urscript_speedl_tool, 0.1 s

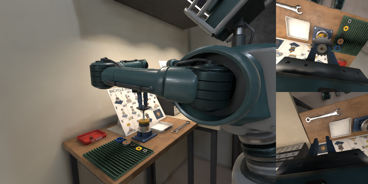R 223 157 899, 1 100 0, -69 1 -73, 26. L 19 165 738, 1 100 0, -69 1 -73, 31. Base. Camera 1227, -1 13 99, 100 6 0

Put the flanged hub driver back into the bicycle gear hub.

speedl(in_tool([0.000, 0.000, 0.000, 0.00, 0.00, 0.00]), a=5) # right
rq_move(195) # right
speedl(in_tool([-0.001, -0.001, 0.023, 0.00, 0.00, 0.00]), a=5) # left
rq_move(207) # left
set_base([0.000, 0.000, 0.00])
